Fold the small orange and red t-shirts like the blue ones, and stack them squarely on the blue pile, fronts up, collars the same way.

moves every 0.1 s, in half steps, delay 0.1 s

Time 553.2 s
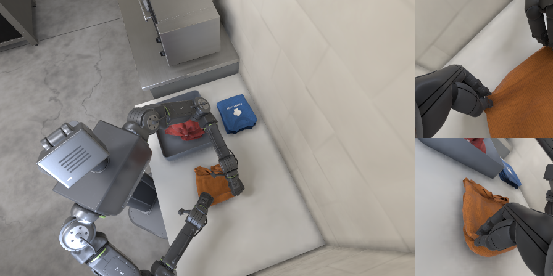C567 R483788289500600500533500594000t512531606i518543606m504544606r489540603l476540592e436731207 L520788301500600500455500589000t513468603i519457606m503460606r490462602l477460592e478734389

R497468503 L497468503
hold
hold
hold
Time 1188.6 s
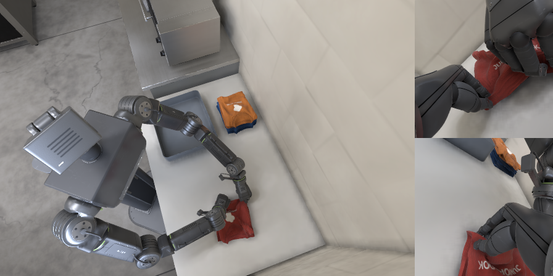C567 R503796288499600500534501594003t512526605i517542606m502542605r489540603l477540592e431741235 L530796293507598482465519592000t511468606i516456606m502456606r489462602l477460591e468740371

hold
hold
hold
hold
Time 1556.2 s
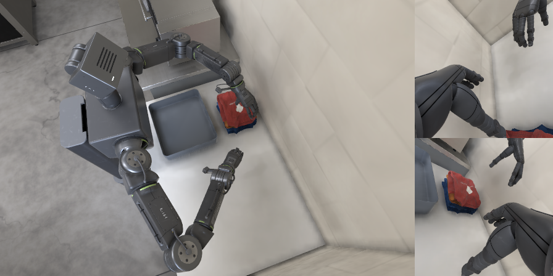C567 R516750329509598519542479588081t513490603i518588605m503590606r489590602l477587586e474685237 L532732384509600496435509575081t513511603i518411604m503410605r489410603l476412586e458699452

hold
hold
hold
hold
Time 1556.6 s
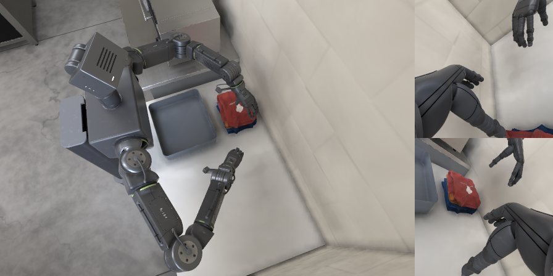C567 R516750329509598519542479588081t513490603i518588605m503590606r489590602l477587586e474685237 L532732384509600496435509575081t513511603i518411604m503410605r489410603l476412586e458699452

hold
hold
hold
hold
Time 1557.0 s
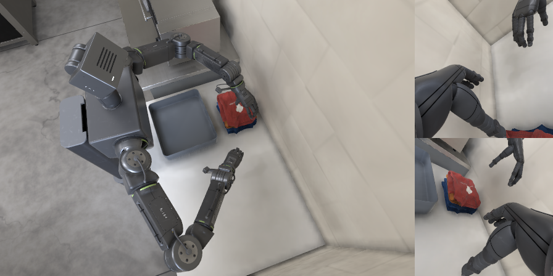C567 R516750329509598519542479588081t513490603i518588605m503590606r489590602l477587586e474685237 L532732384509600496435509575081t513511603i518411604m503410605r489410603l476412586e458699452

done
